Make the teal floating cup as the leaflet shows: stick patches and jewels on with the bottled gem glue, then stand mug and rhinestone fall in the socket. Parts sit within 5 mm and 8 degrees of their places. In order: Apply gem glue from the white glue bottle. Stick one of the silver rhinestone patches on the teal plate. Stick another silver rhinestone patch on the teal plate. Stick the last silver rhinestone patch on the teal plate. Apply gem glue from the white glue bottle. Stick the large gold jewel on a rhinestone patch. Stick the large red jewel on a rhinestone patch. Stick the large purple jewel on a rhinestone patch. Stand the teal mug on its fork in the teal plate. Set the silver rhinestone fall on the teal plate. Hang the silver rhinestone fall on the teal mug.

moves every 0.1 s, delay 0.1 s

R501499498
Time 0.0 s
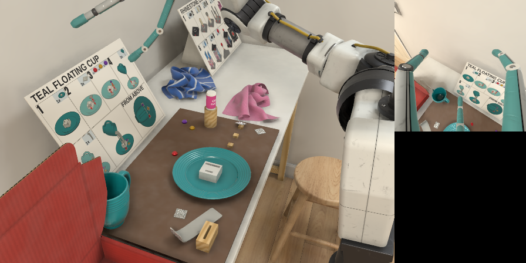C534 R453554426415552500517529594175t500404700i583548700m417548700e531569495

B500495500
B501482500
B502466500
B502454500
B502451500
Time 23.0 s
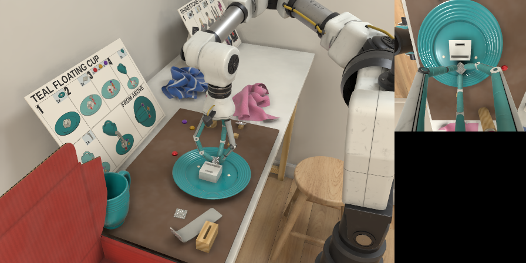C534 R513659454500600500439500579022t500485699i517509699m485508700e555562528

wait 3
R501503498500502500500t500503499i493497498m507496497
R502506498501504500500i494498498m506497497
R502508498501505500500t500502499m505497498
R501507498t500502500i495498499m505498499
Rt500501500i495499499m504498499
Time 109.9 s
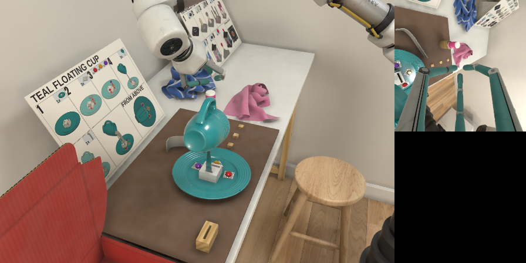C534 R511607474535565567569434528017t500485699i513507700m487507699e560536468

B492496500
hold
hold
hold
hold
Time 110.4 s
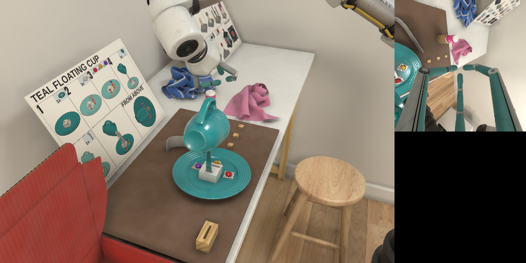C534 R516608473535565568569433528017t500485699i513507700m487507699e566537467

hold
hold
hold
hold
R500500499499499500500t500499500i501501500m499501500
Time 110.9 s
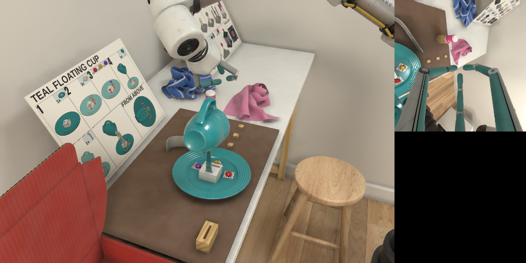C534 R516607474535565567569434528017t500485699i513507700m487507699e566536468

R495505500494496499500
R489512502488491498500t500499500
R482522505480486496500
R477530507474481495500
R475536508470478494500
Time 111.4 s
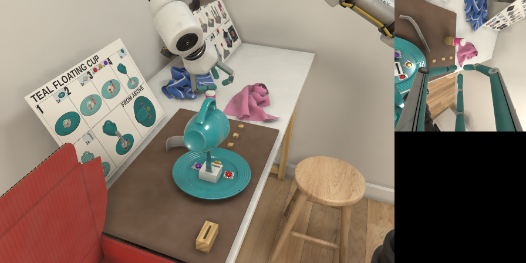C534 R512613475530573561564437544019t500484699i514508700m486508699e566538472

R474539508468477494500
R474540508468477494500
R474541509467477494500
R474542509467476494500
R475543509467476494500
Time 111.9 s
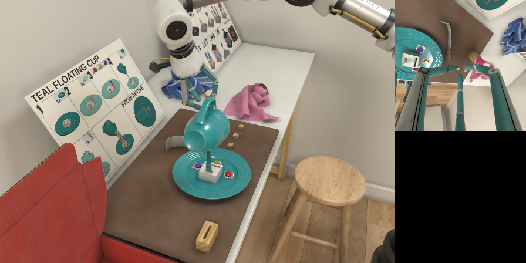C534 R501630477523592532538461584019t500484699i514508700m486508699e565549488

R477543509469477495500
R480543508471479495500
R487539505478484497500
R494534502487490498500
R499522500
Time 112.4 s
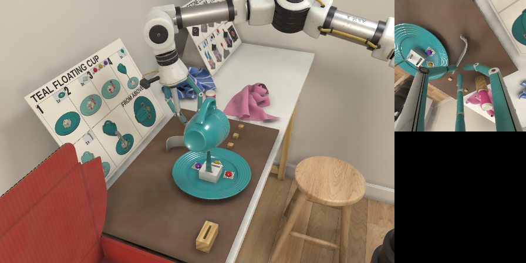C534 R493648478526597501510497599019t500484699i514508700m486508699e562569496

R501512499498498500500
hold
hold
hold
hold
hold
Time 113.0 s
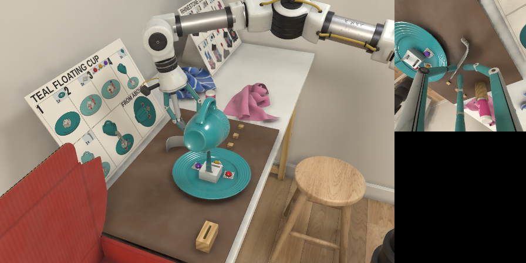C534 R492652478526597498507500600019t500484699i514508700m486508699e562573497

hold
hold
R502498499
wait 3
R501503499
R502508499
R503512499
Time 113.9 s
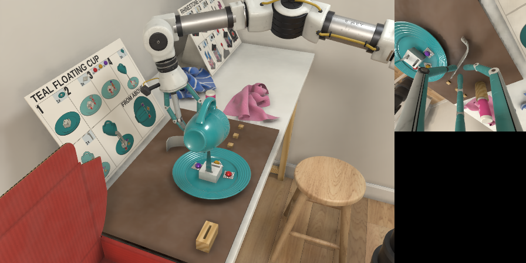C534 R493652478526597498507500600019t500484699i514508700m486508699e562573497

R503514499
R503515499
R503514498
R503510498
hold
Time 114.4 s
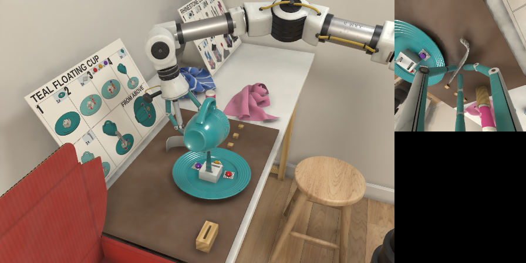C534 R494658478526597498507500600019t500484699i514508700m486508699e562576498

hold
hold
Rt500502500i497498500m502499500
R501499499t500505500i495497500m504498500
Rm504498500
Rt500505500i495497500m504498500
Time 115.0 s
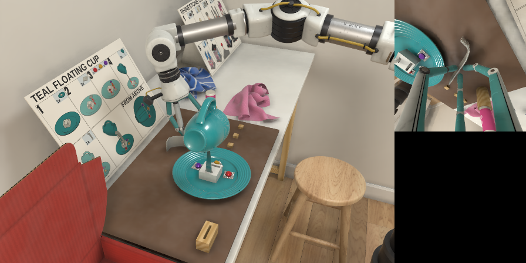C534 R494659478526597498507500600014t500486699i511507700m488507699e562576499

Rt500504500i495497500m504497500
Rt500505500i495497500m504497500
Rt500499500i499499500m505497500
Rm505497499
Rt500504499i496497498m502498499
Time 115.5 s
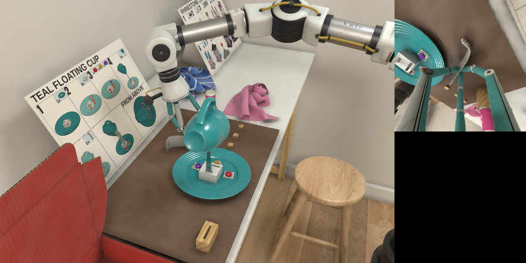C534 R494659478526597498507500600004t500490700i506504700m493504700e562576499

Rt500510497i490494496m507495496
Rt500514495i484491493m513492493
Rt500514495i484489492m516490492
hold
hold
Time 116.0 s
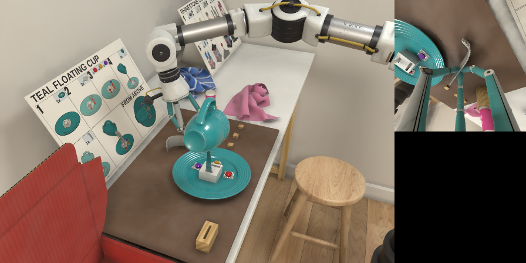C534 R494659478526597498507500600000t500492699i504503699m496503699e562576499

R501490499m514491493
R502482499501500502500e503487502
R504473498502501508500
R507470497504502516500
R512465495505504525500
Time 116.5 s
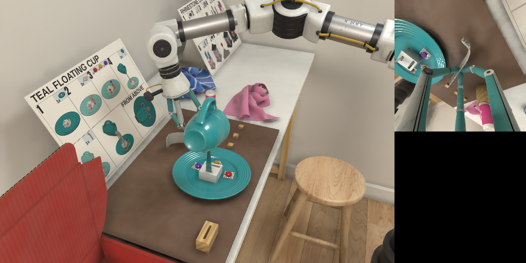C534 R494656478523597499507499600000t500492699i504503699m496503699e564572500

R516463493506505532500
R521462489507506537500
R525464486508506539500
R529468482508506539500
R533474479507506539500
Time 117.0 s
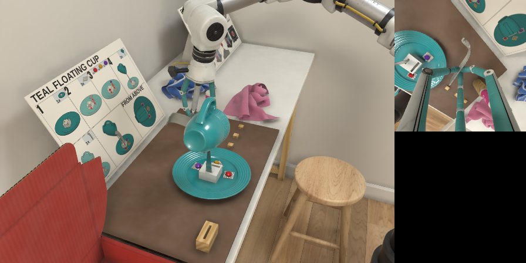C534 R497642477481598510516493599000t500492699i504503699m496503699e584552518

R537482477507505538500
R540490476507505538500
R541499475508505538500
R540505475508506538500
R536510475508506539500
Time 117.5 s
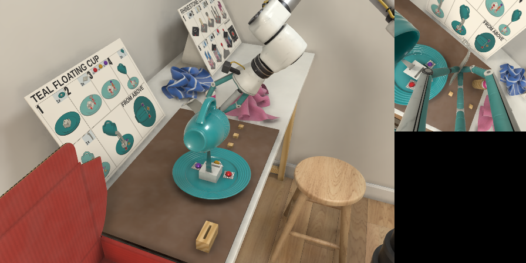C534 R508634471436573524527493596000t500492699i504503699m496503699e596538519

R533512475507505538500e427536446
R527512478505504533500e428540439
R520510482503503526500e440536439
R513506488502502517500e460525452
hold
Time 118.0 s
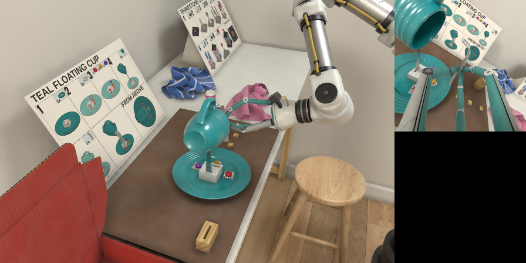C534 R519637463412534534536499593000t500492699i504503699m496503699e572548499

R503500497501501504500i484490493m514492494
hold
hold
hold
hold
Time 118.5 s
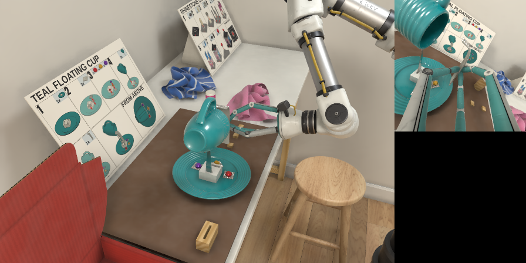C534 R520637462410526535537501593000t500492699i504504700m496504699e566551492

R497501488501501501500e491499477
R493504476501501502500e484496456
R489506468501501503500e481496442
R489508467e484498443
R489507470e490496450
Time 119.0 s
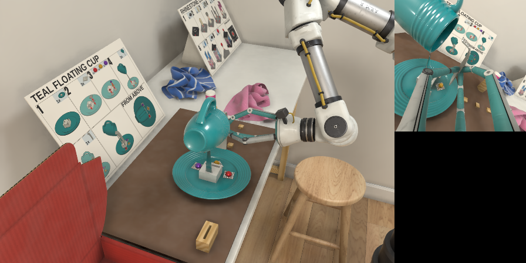C534 R518639456410524536538500593000t500492699i504504700m496504699e562550481

R490505472e493499463
R491503475e495502475
R492502477e496503483
R495502483e497504490
Ri485489492m514491493
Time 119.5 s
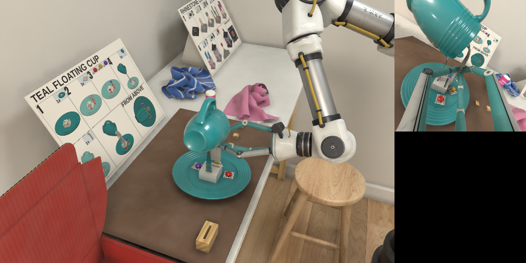C534 R514641445410523537538501592000t500492699i504504700m496504699e559550466

hold
hold
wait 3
R500500499
R500502499
R500504499
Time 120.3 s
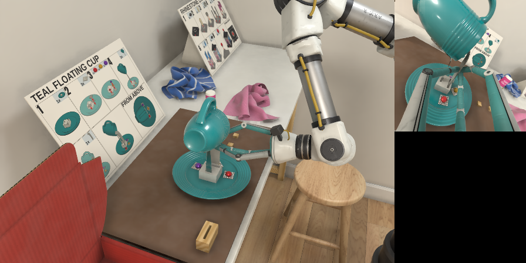C534 R513641444410523537538501593000t500492699i504503699m496503699e558551465

R500506499
R500506499
R500506499
R500506498
R501507498
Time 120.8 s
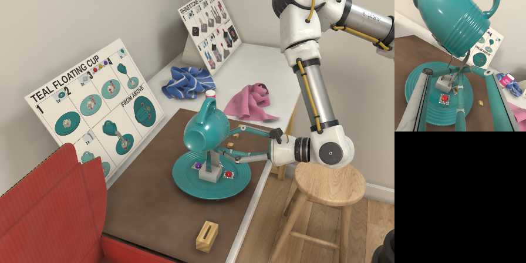C534 R513644444410523537538501593000t500492699i504503699m496503699e557553464

R501507499
R501507499
R500506499i485488492
R500506499
R500506499
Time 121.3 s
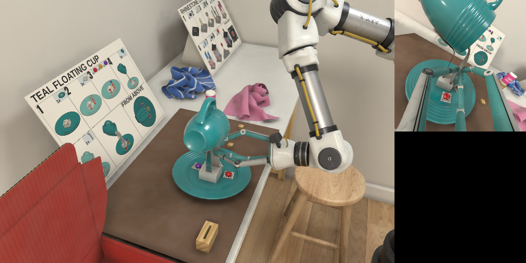C534 R513647444410523537538501593000t500492699i504503699m496503699e556556463

R501507499
R501505498
hold
hold
hold
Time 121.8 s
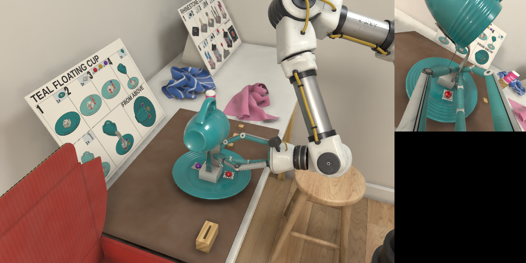C534 R513649444410523537538501593000t500492699i504503699m496503699e555558462

Rt500510496i489491494m511493495
Rt500503499i496497499m504498499
Rt500499500i501500500m499500500
Rt500499500i501501500m499501500
Rt500499500i501501500m498501500
Rt500498500i502501500m498501500
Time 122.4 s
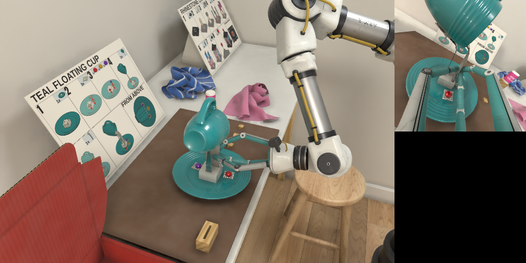C534 R513649444410523537538501593004t500490700i506504700m494505699e555558462

Rt500495500i506503500m495502500
Rm495502500
Rt500499500
Ri502500500
R502499499m499500500
R508497496
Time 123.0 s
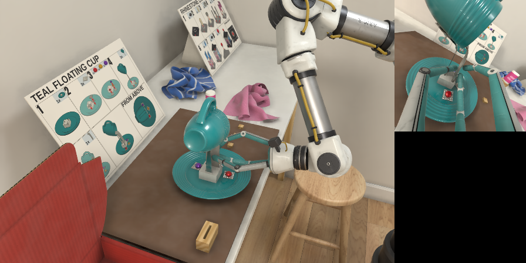C534 R513649444410523537538501593015t500486700i512507700m488507699e555558462

R516495493
R522492494500500498500
R525490499499501494500
R525485514496501487500
R524481529492501480500t500497500i502501500m498501500
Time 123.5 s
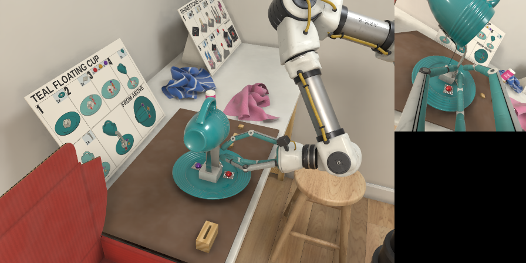C534 R519648443411526537538500593016t500486700i512507700m488507699e555557462

R525477541490500475500t500492500i507504500m493504500e555436593
R526475546488500472500t500487500i511507500m489507500e578433605
R527474546488500470500t500489500i510506500m490506500
R526475544487500470500
R522477536488499474500
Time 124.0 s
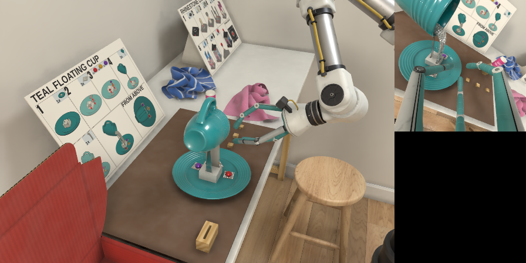C534 R530642458425557533539498592040t500473700i523513700m477513699e577535495

R517481528489499479500
R510487516493499487500e554497538
R504493507496499493500
hold
R500498498
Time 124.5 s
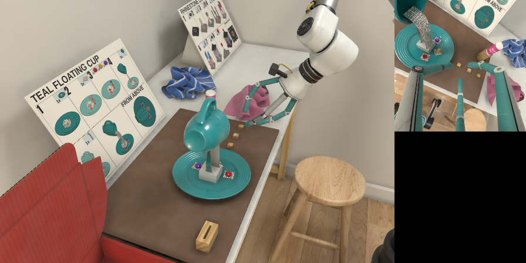C534 R537637469443579524538500592045t500471700i525515700m475514700e607528518

hold
hold
hold
hold
hold
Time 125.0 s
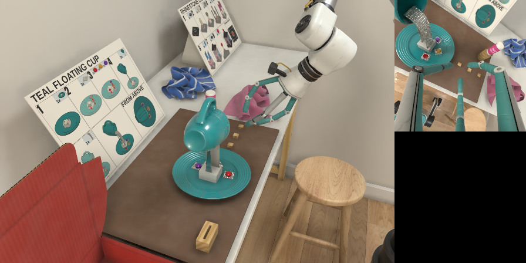C534 R537637469444579523538500593045t500471700i525515700m475514700e608528519

hold
hold
hold
hold
hold
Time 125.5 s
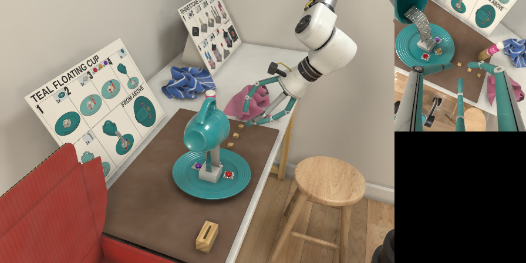C534 R537637469444579523538500592045t500471700i525515700m475514700e608528519

done
